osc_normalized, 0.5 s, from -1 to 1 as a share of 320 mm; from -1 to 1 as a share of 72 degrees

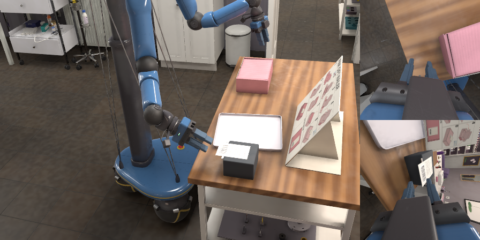R 454 -638 94, 88 -2 -47, 47 -1 88, 34. L 572 227 131, 27 -1 -96, -49 -86 -13, 33. Base. Camera 739 -1763 990, -27 79 -56, 96 27 -8

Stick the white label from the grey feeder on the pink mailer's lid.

[0.121, 0.016, -0.007, 0.000, 0.000, 0.000, 0.27, 0.000, 0.000, 0.000, 0.000, 0.000, 0.000, 0.30, 0.000, 0.000, 0.000]
